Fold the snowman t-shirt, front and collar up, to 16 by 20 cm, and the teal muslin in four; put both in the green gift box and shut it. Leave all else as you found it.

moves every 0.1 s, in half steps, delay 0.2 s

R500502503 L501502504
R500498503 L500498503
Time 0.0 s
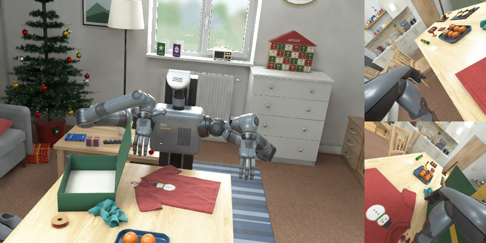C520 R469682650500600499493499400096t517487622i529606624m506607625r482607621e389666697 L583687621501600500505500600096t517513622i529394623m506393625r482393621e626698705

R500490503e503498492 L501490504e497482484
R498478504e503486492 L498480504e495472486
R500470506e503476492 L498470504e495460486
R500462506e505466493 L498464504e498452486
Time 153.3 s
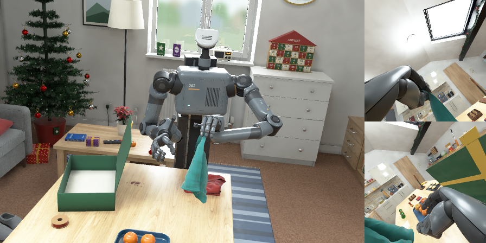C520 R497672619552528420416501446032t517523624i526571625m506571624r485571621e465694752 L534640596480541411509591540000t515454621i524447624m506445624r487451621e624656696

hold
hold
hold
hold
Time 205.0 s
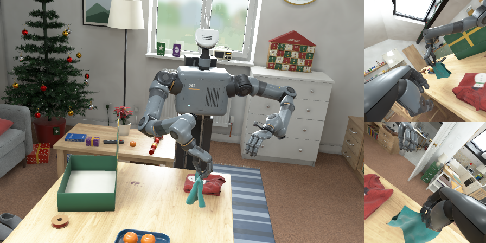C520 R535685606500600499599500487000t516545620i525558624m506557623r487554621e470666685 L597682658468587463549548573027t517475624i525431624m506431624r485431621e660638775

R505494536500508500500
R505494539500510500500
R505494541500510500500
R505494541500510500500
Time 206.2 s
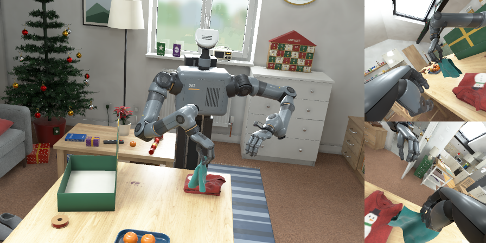C520 R539681630500600499594500466000t516545620i525558624m506557623r487554621e464679699 L597682658468587463549548573027t517475624i526431624m506431624r485431621e660638775

R505494539500508500500
R504494534500508500500
R505496533501508501500
R504496531501508501500
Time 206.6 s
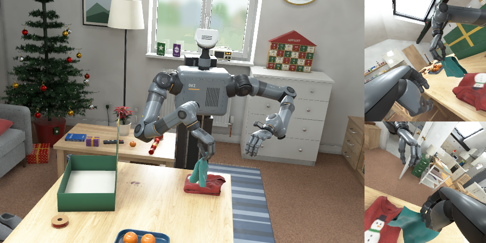C520 R540679638501600499591499460000t516545620i525558624m506557623r487554621e463681702 L597682658468587463549548573027t517475624i525431624m506431624r485431621e660638775

R504496529500506500500
R504496526500506500500
R503498524500506500500
hold
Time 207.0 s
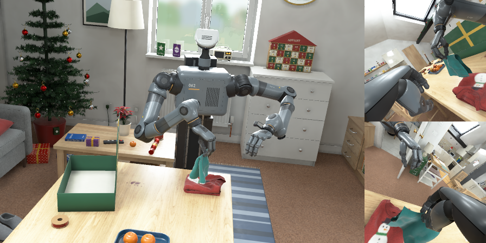C520 R541678645500600500589500454000t516545620i525558624m506557623r487554621e463683705 L597682658468587463549548573027t517475624i525431624m506431624r485431621e660638775

R500500506
hold
hold
hold
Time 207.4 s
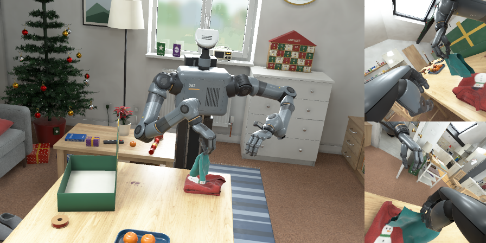C520 R541678646500600500588500453000t516545620i525558624m506557623r487554621e463683705 L597682658468587463549548573027t517475624i525431624m506431624r485431621e660638775

hold
hold
hold
B500500502
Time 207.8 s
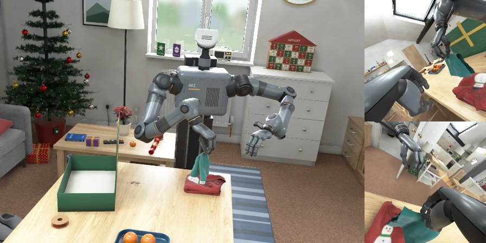C520 R541678646500600500588500453000t516545620i525558624m506557623r487554621e463683705 L597682658468587463549548573027t517475624i525431624m506431624r485431621e660638775

B500500510
B500500524
R501502504 L502500509 B500500540
R504502504499500501500 L505500509 B500500553
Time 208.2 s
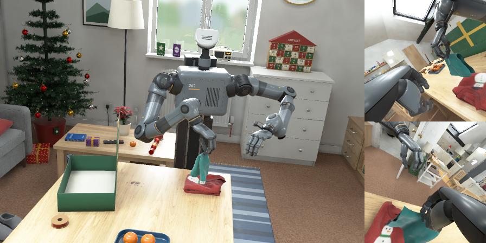C520 R543678646501600500589499454000t516545620i525558624m506557623r487554621e465683703 L599682659469588463547548574027t517475624i525431624m506431624r485431621e660638779

B500500562
R503500506 L502500509 B500500568
B500500572
B500500572
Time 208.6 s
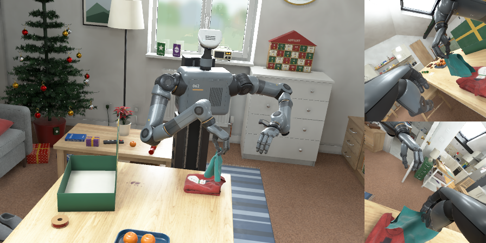C520 R563678649500600499595500469000t516545620i525558624m506557623r487554621e478683692 L617682671475587458535548581027t517475624i526431624m506431624r485431621e656638802

R500502503 B500500567
B499500559
B497500554
B496500551
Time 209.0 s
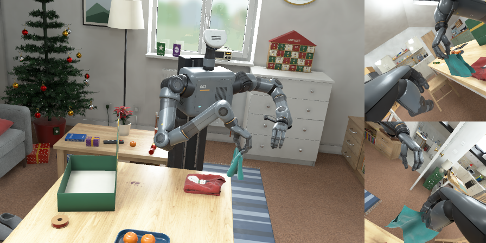C520 R587677657500600499599500490000t516545620i525558624m506557623r487554621e495683681 L635681689485587454517548586027t517475624i525431624m506431624r485431621e647638824

B499500536
L524512521 B501501515
R516500518 L510508518 B498500502
B487501497
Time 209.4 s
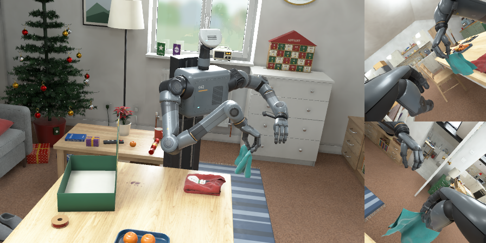C520 R599678664501600500600499502000t516545620i525558624m506557623r487554621e507682678 L642682703492588453506548588027t517475624i525431624m506431624r485431621e636642839

B473501497
B461501500
B450500503
L499500514498504504500 B442500501
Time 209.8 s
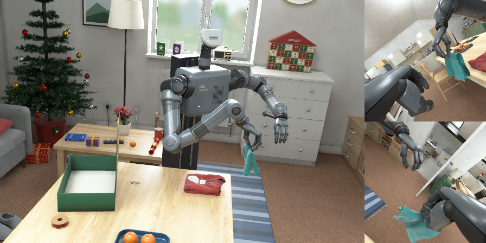C520 R594678670501600500600499502000t516545620i525558624m506557623r487554621e500682686 L638682708491588453506547588027t517475624i526431624m506431624r485431621e630643847

B439500501
L489498502 B439500501
B442500501
B448500502
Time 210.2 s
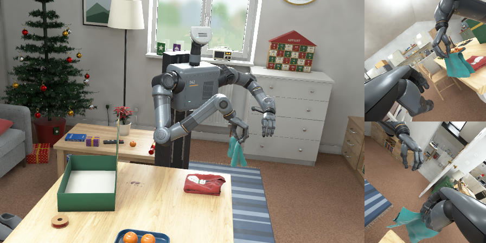C520 R580677694501600499600499502000t516545620i525558624m506557623r487554621e485682708 L624682732490588453506548588027t517475624i526431624m506431624r485431621e616642869

B456500501
L502508487 B465500502
L495504467503500497500 B478500502
L489504464 B492500500
